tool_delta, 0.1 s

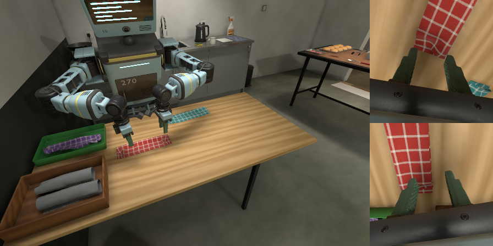R -295 574 653, 3 100 6, 51 3 -86, 43. L -137 576 751, -8 100 2, -51 -6 86, 43. Base. Camera 681, -2 59 81, 100 4 0

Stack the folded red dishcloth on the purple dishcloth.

R488482505501501513500 L512496504498500513500 B500500500
